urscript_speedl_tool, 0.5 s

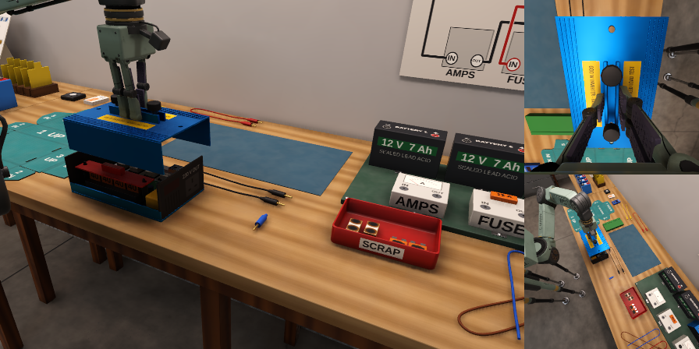R -230 229 717, 1 100 1, -45 1 -89, 22. Base. Camera 1209, 1 45 89, 100 -3 0

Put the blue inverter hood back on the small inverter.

speedl(in_tool([-0.015, 0.016, 0.000, 0.00, 0.00, 0.00]), a=5)
rq_move(255)
set_base([0.000, 0.000, 0.000])
